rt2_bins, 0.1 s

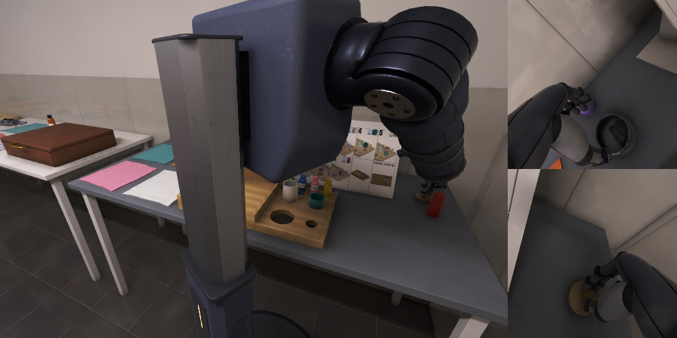R 733 -124 32, 5 0 -100, 100 0 5, 9, tips 14 33 124, 25 56 126, 6 58 125, -10 41 60, -21 40 55. L 420 519 108, 1 0 -100, -97 -23 -1, 72, tips 15 -3 124, 21 -90 125, 4 -91 126, -13 -91 122, -27 -91 109. Base. Camera -282 -368 534, 54 72 -43, 80 -61 -2

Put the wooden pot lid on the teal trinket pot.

0 128 128 130 128 128 128 255 128 128 128 128 128 128 128 128 128 128 129 127 128 129 127 128 128 128 128 128 128 64 128 128 128 128 128 128 128 128 128 128 128 128 128 128 128 128 128 128
